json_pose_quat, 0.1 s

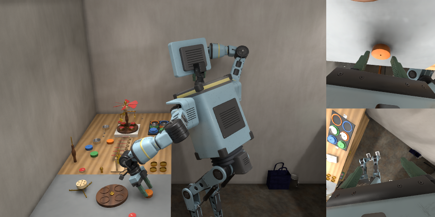R 342 -265 1187, 0 0 -100, 0 -100 0, 110. L -50 622 831, -44 -25 -86, 50 -87 0, 61. Base. Camera -978 1348 1779, 68 -63 -38, -69 -73 -3
{"right": {"position": [0.342, -0.265, 1.187], "rotation": [0.001, -1.000, 0.000, 0.001], "gripper": 0.110}, "left": {"position": [-0.050, 0.622, 0.831], "rotation": [0.066, 0.932, 0.250, -0.253], "gripper": 0.061}, "base": [0.000, 0.000, 0.000]}

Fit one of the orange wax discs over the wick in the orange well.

{"right": {"position": [0.341, -0.265, 1.187]}, "left": {"position": [-0.051, 0.622, 0.826], "rotation": [0.066, 0.933, 0.250, -0.252]}}
